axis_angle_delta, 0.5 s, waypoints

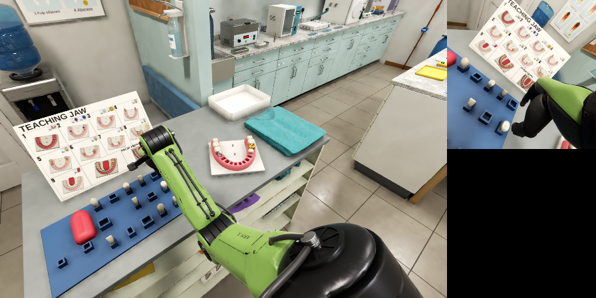R 628 -204 132, 0 -9 -100, 100 -2 0, 25, tips 15 20 124, 15 75 126, 6 44 74, -10 40 66. Base. Head -42 42. Camera 108 -58 663, 56 -50 -67, -67 -74 0

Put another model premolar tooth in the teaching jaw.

position: 0.3 0.2 -0.2; rotation: -0.15 0.95 0.26 0.2; gripper: 2.4; thumb: 0.0 0.0 0.0; index: 0.0 0.0 0.0; middle: 0.0 0.0 0.0; ring: 0.0 0.0 0.0
base: -0.5 0.0 -1.0
